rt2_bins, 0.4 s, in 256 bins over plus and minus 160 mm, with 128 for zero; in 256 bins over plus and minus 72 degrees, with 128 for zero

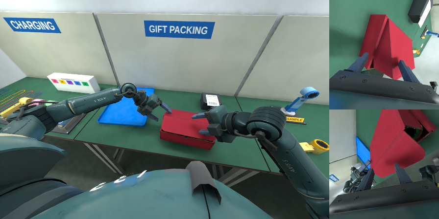R 402 -43 1002, 40 58 -71, -40 -59 -70, 58. L 473 128 932, 15 -67 -72, 16 -71 69, 85. Base. Camera 108 21 1352, 69 18 -71, 26 -97 0

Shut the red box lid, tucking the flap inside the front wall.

0 133 128 112 128 128 128 121 145 129 143 140 126 125 58 128 128 128
